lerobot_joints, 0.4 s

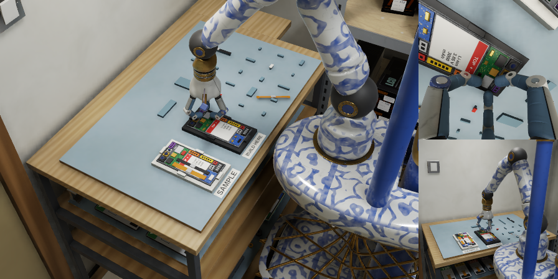R joints 2 23 6 120 -4 37 14, 450 20 35, 1 0 -100, 99 -14 1, 25, tips 0 -20 132, 18 10 133, -17 10 133. Torso joints 486. Base. Camera -28 999 1120, 29 -61 -74, -91 -40 -3
{"j1.pos": 2.0, "j2.pos": 22.9, "j3.pos": 5.7, "j4.pos": 120.1, "j5.pos": -3.8, "j6.pos": 36.7, "j7.pos": 14.1, "grip.pos": 17, "thumb_x.pos": 0.0, "thumb_y.pos": -20.4, "thumb_z.pos": 132.5, "index_x.pos": 17.7, "index_y.pos": 10.5, "index_z.pos": 132.7, "middle_x.pos": -17.3, "middle_y.pos": 10.1, "middle_z.pos": 132.5, "t1.pos": 485.9, "forward.pos": 0.0, "left.pos": 0.0, "turn_left.pos": 0.0}

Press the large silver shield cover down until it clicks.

{"j1.pos": 1.9, "j2.pos": 22.5, "j3.pos": 5.7, "j4.pos": 120.7, "j5.pos": -3.7, "j6.pos": 36.6, "j7.pos": 14.2, "grip.pos": 16, "thumb_x.pos": 0.0, "thumb_y.pos": -18.1, "thumb_z.pos": 132.5, "index_x.pos": 15.8, "index_y.pos": 9.0, "index_z.pos": 132.6, "middle_x.pos": -15.5, "middle_y.pos": 8.6, "middle_z.pos": 132.5, "t1.pos": 485.9, "forward.pos": 0.0, "left.pos": 0.0, "turn_left.pos": 0.0}
